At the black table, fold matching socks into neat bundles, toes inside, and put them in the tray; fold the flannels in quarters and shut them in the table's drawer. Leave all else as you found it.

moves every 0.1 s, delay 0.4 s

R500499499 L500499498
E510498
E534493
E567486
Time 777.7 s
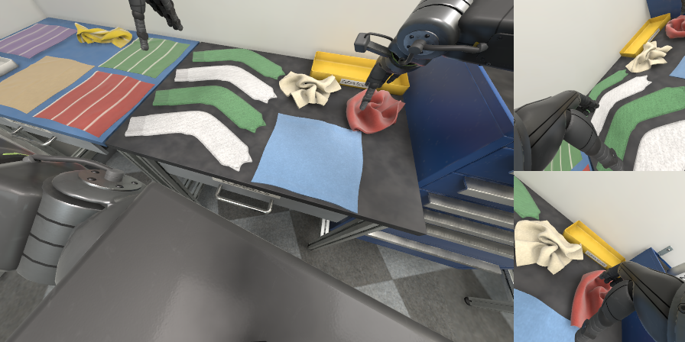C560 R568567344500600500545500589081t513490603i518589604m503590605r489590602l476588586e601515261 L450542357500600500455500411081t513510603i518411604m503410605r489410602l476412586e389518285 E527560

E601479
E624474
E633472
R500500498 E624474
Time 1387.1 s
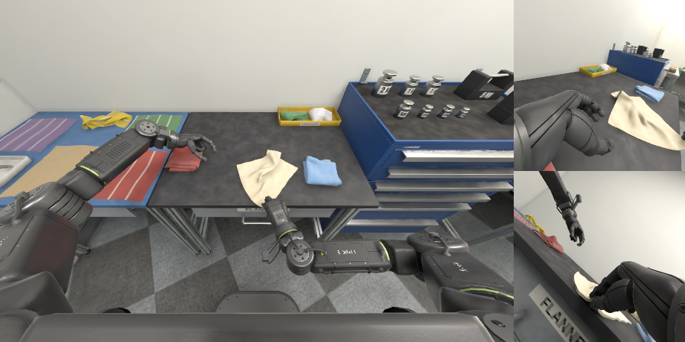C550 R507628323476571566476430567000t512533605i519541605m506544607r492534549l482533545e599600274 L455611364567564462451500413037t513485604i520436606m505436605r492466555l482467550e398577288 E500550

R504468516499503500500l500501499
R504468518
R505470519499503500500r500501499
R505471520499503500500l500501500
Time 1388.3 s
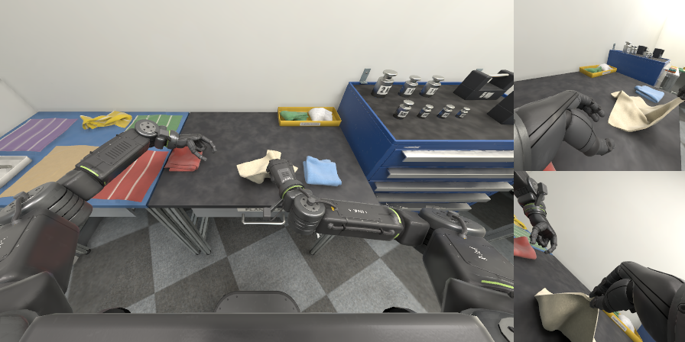C550 R511602339482574565480433571000t512533605i519541605m507544607r491536547l481535543e599590283 L455611363567564462451500413037t513485604i520436606m505436605r492466555l482467550e398577288 E500550

hold
hold
hold
hold
R500500500
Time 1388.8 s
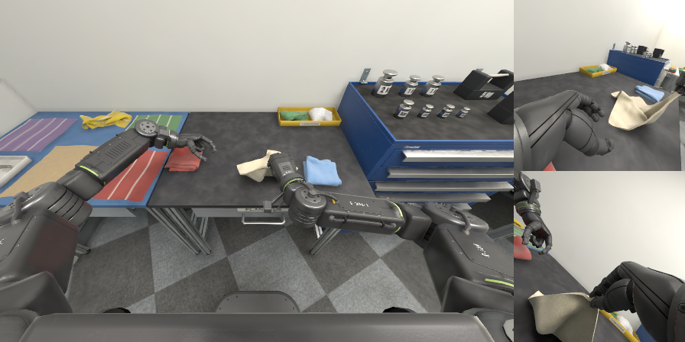C550 R511601341482574564480433572000t512533605i519541605m507544607r491536547l481535543e599589284 L455611363567564462451500413037t513485604i520436606m505436605r492466555l482467550e398577288 E500550

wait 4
R501494502500501500500
R502489506
R502483510
R503480513500501500500
R503477515500502500500
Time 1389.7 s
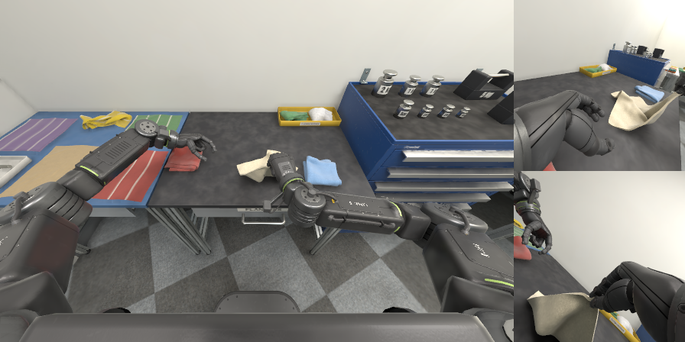C550 R511601341482574564480433572000t512533605i519541605m507544607r491536547l481535543e599589284 L456611363567564462451500413037t513485604i520436606m505436605r492466555l482467550e398577288 E500550

R503475517
R503474517500502500500e497484512
R503474517500502500500e497483512
R503475517e497484511
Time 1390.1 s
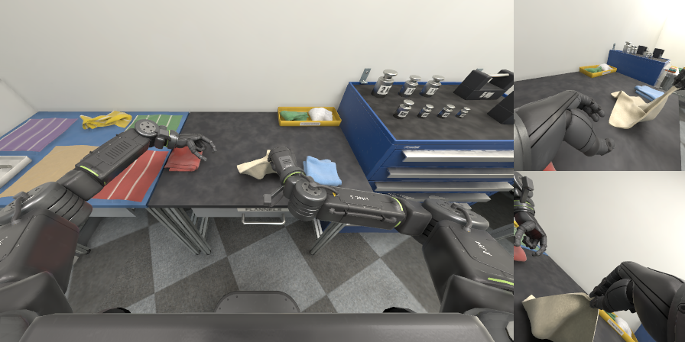C550 R512596344482574564481433572000t512533605i519541605m507544607r491536547l481535543e599586287 L455611363567564462451500413037t513485604i520436606m505436605r492466555l482467550e398577288 E500550

R503476516501502500500e497487510
R503478514e497488509
R503482511
R502488507500501500500
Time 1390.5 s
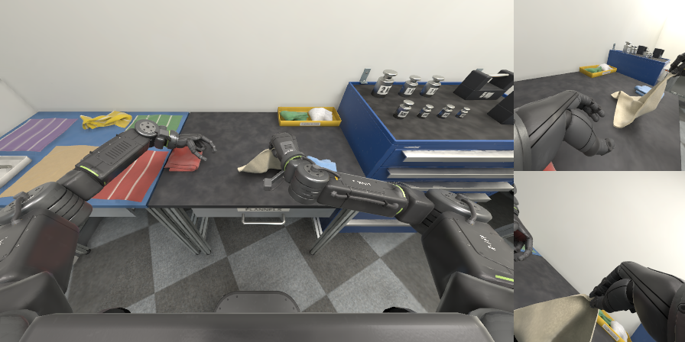C550 R513588350484575565482433573000t512533605i519541605m507544607r491536547l481535543e598582291 L455611363567564462451500413037t513485604i520436606m505436605r492466555l482467550e398577288 E500550

hold
R501497500
hold
hold
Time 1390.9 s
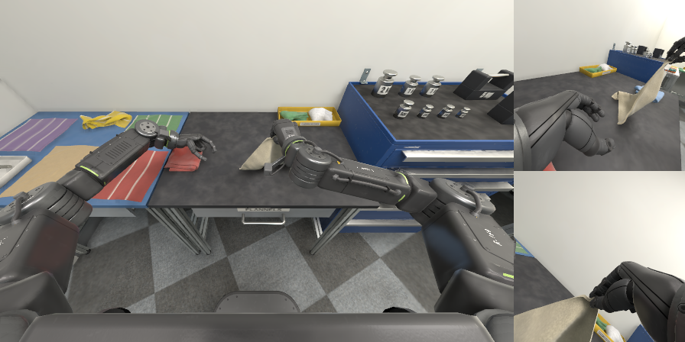C550 R513581355485574565483433572000t512533605i519541605m507544607r491536547l481535543e597578293 L456611363567564462451500413037t513485604i520436606m505436605r492466555l482467550e398577288 E500550

hold
hold
R500497499 L501497499
R500492499e500493500 L500492499e502493501
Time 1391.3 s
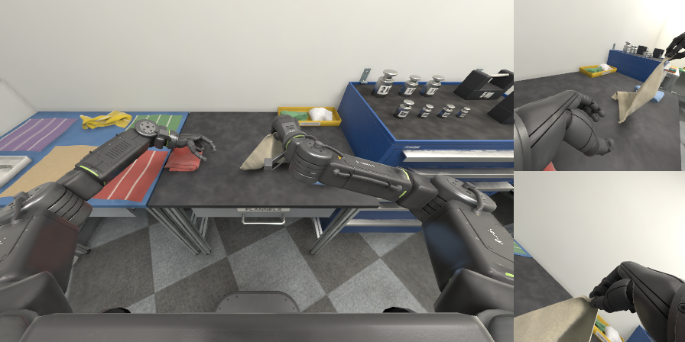C550 R513580356485574565484433573000t512533605i519541605m507544607r491536547l481535543e597577293 L455611363567564462451500413037t513485604i520436606m505436605r492466555l482467550e398577288 E500550

R500483499e500484500 L500483499e502484501
R501474499e500475500 L500474498e502476501
R501467498e500470501 L501466498e501471501
R501466498e500470501 L501465498e501470501
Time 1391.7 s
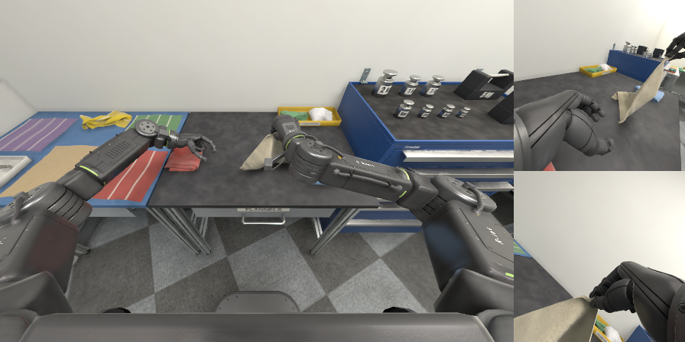C550 R513580356485574565484433573000t512533605i519541605m507544607r491536547l481535543e597578293 L456611363567564462451500413037t513485604i520436606m505436605r492466555l482467550e398578288 E500550

R501467499e499470501 L501467499e501470502
R500469499e499471501 L501470499e502471502
R500471499e499472500 L501471499e502472502
R500471499e500472500 L500471499e502472502
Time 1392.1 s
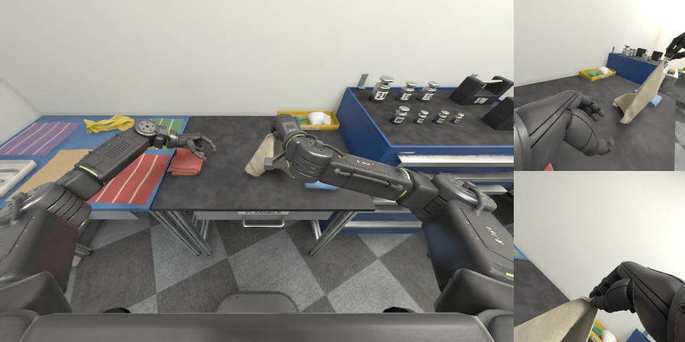C550 R514579356485574565484433573000t512533605i519541605m507544607r491536547l481535543e597578294 L455609363567564462451500413037t513485604i520436606m505436605r492466555l482467550e398578288 E500550

R500473498e500473500 L500472499e502473502
R501477499e500475499 L500477499e503475502
R501485499e500482499 L501485499e504483502
R501493499
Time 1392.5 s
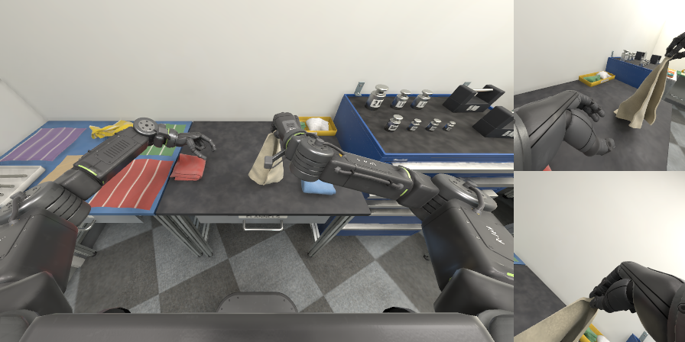C550 R513579356485574565484433573000t512533605i519541605m507544607r491536547l481535543e597578294 L456609363567564462451500413037t513485604i520436606m505436605r492466555l482467550e398578287 E500550

hold
L500499499
hold
hold
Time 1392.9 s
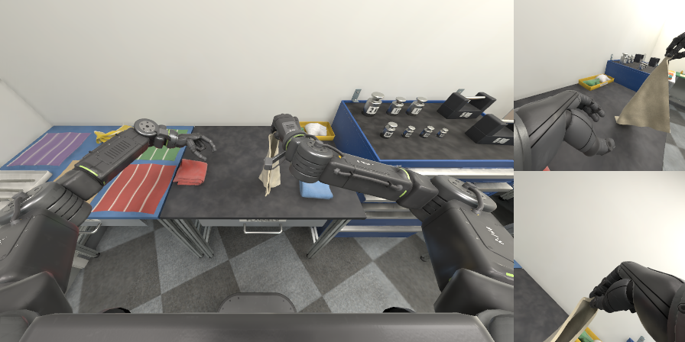C550 R513580356485574565484433573000t512533605i519541605m507544607r491536547l481535543e597578293 L456611363567564462451500413037t513485604i520436606m505436605r492466555l482467550e398578288 E500550

hold
hold
hold
hold
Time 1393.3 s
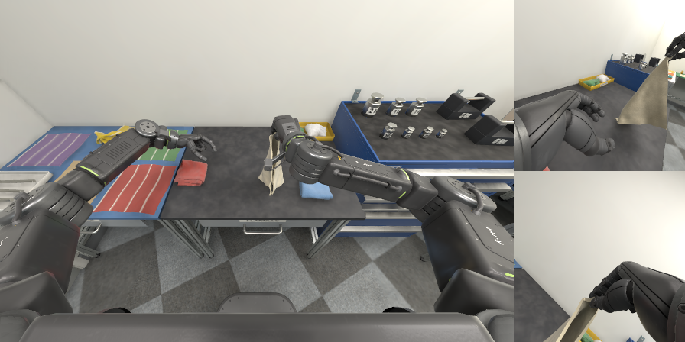C550 R513581356485574565484433573000t512533605i519541605m507544607r491536547l481535543e597578293 L455611363567564462451500413037t513485604i520436606m505436605r492466555l482467550e398578288 E500550

hold
hold
hold
hold
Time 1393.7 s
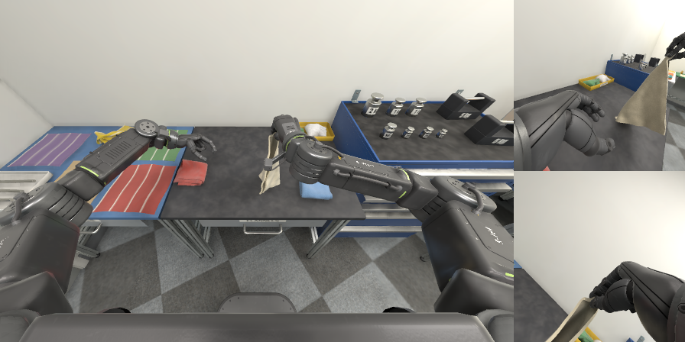C550 R514580356485574565484433573000t512533605i519541605m507544607r491536547l481535543e597578293 L455611363567564462451500413037t513485604i520436606m505436605r492466555l482467550e398578288 E500550

hold
hold
hold
hold
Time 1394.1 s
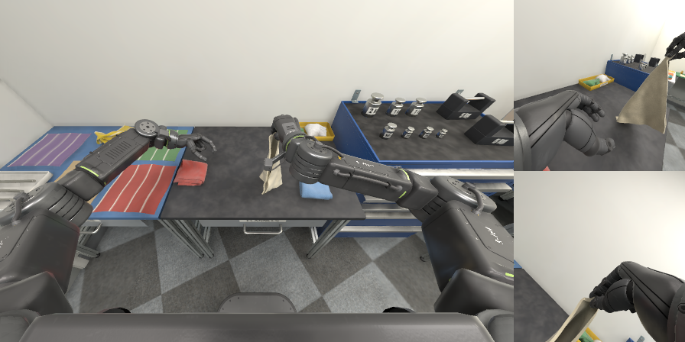C550 R513580356485574565484433573000t512533605i519541605m507544607r491536547l481535543e597578293 L455611363567564462451500413037t513485604i520436606m505436605r492466555l482467550e398578288 E500550

hold
hold
hold
hold
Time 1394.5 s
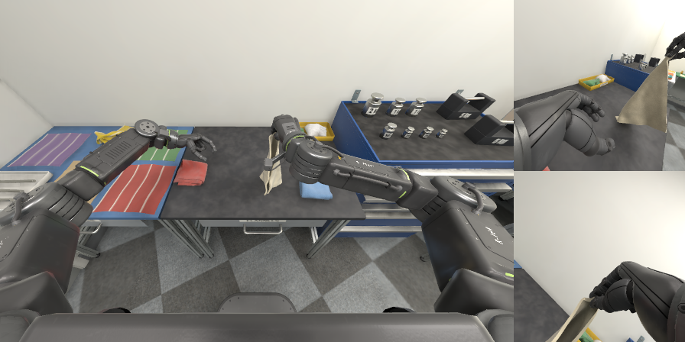C550 R513580356485574565484433573000t512533605i519541605m507544607r491536547l481535543e597578293 L455611363567564462451500413037t513485604i520436606m505436605r492466555l482467550e398578288 E500550

hold
hold
hold
hold
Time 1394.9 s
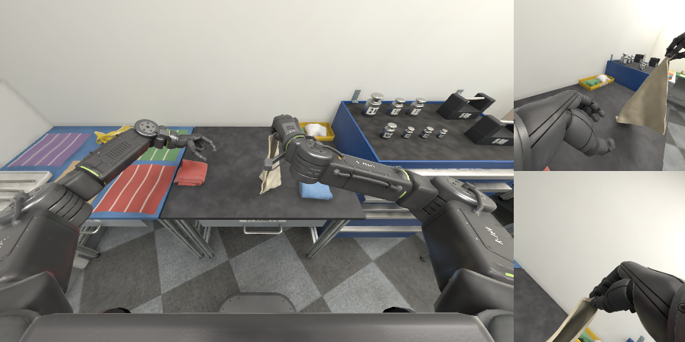C550 R513580356485574565484433573000t512533605i519541605m507544607r491536547l481535543e597578293 L455611363567564462451500413037t513485604i520436606m505436605r492466555l482467550e398578288 E500550

hold
hold
hold
hold
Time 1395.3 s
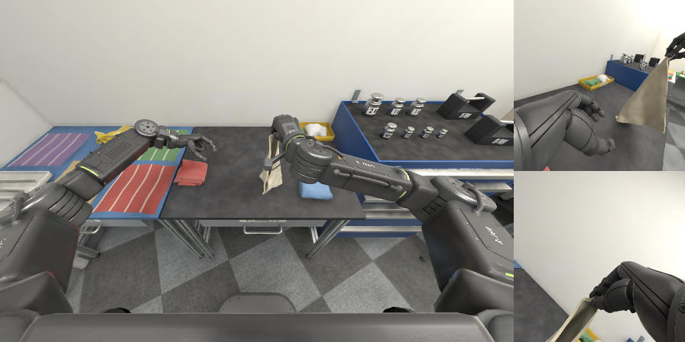C550 R513580356485574565484433573000t512533605i519541605m507544607r491536547l481535543e597578293 L455611363567564462451500413037t513485604i520436606m505436605r492466555l482467550e398578288 E500550

hold
hold
hold
hold
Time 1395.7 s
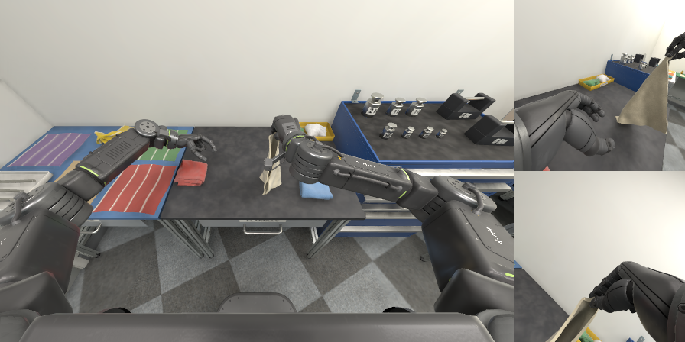C550 R513580356485574565484433573000t512533605i519541605m507544607r491536547l481535543e597578293 L455611363567564462451500413037t513485604i520436606m505436605r492466555l482467550e398578288 E500550

hold
hold
hold
hold
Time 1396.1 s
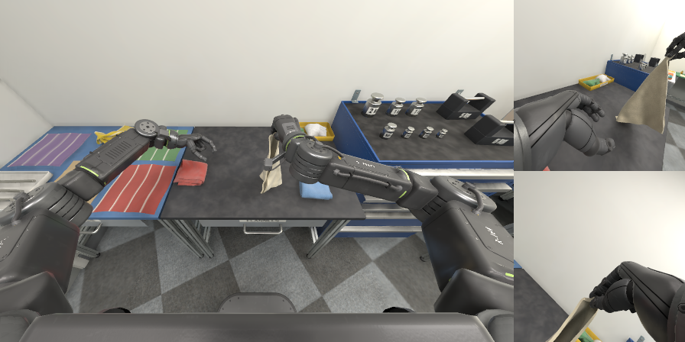C550 R513580356485574565484433573000t512533605i519541605m507544607r491536547l481535543e597578293 L455611363567564462451500413037t513485604i520436606m505436605r492466555l482467550e398578288 E500550

hold
hold
hold
hold
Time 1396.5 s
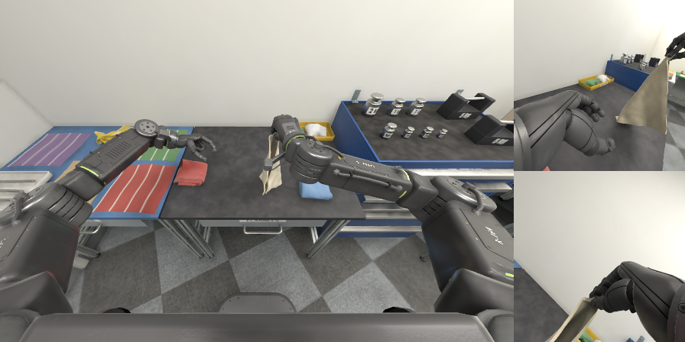C550 R513580356485574565484433573000t512533605i519541605m507544607r491536547l481535543e597578293 L455611363567564462451500413037t513485604i520436606m505436605r492466555l482467550e398578288 E500550

hold
hold
hold
hold
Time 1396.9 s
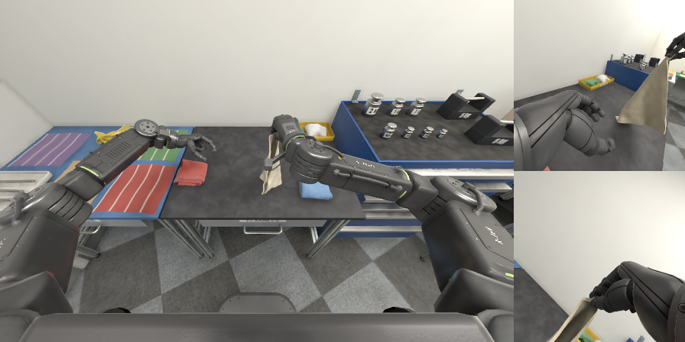C550 R513580356485574565484433573000t512533605i519541605m507544607r491536547l481535543e597578293 L455611363567564462451500413037t513485604i520436606m505436605r492466555l482467550e398578288 E500550

hold
hold
hold
hold
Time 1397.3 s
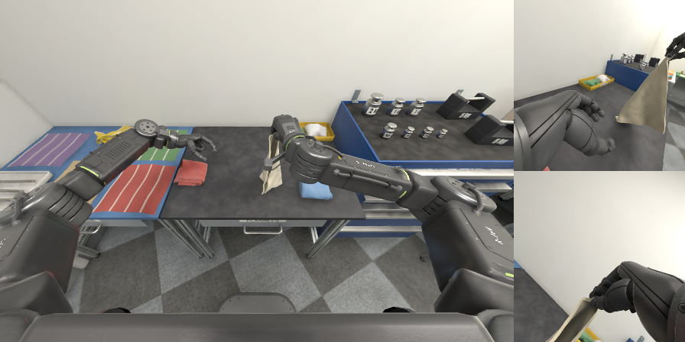C550 R513580356485574565484433573000t512533605i519541605m507544607r491536547l481535543e597578293 L455611363567564462451500413037t513485604i520436606m505436605r492466555l482467550e398578288 E500550

L503499494501497502500t500495500i500505500m500505500
L506499489503495504500
L509500484505493506500
L511499482506492507500t500496499i499503499
L512499481506490508500t500499500i500501500
L514500480506489508500
L515500479507489509500i500499500
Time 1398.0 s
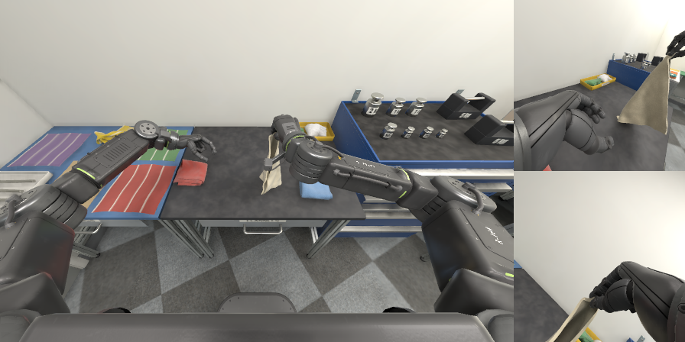C550 R513580356485574565484433573000t512533605i519541605m507544607r491536547l481535543e597578293 L457611361566567467455501411028t513481604i520441606m505440605r492466555l482467550e395577284 E500550

L516501478507489509500
L517501478508488510500
L519501477508487510500
L521502477509487510500
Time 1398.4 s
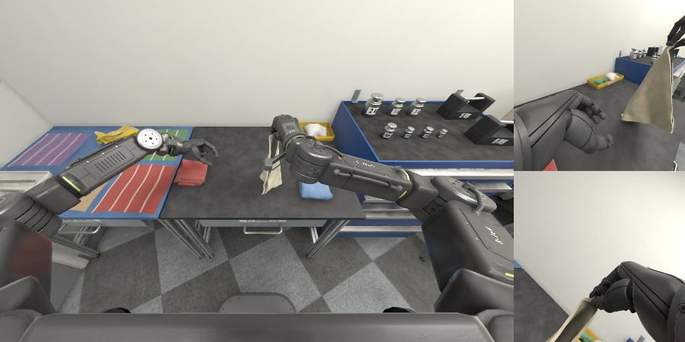C550 R514580356485574565484433573000t512533605i519541605m507544607r491536547l481535543e597578293 L461612356562576479465503406026t513480604i520442605m505441605r492466555l482467550e388573278 E500550

L522502478509486510500
L523502479507484506500
L523502479505482502500e507520500
L524504479503480497500
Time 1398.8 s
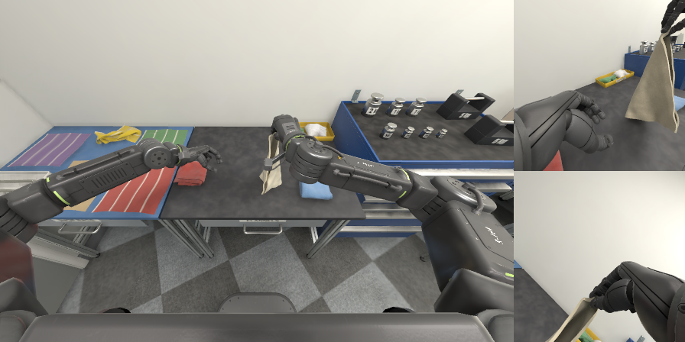C550 R513580356485574565484433573000t512533605i519541605m507544607r491536547l481535543e597578293 L466613349555584495478508403027t513480604i520441605m505441605r492466555l482467550e385570275 E500550

L524506479501479494500
L525507479500479492500
L526507479500479492500
L526508480500479492500
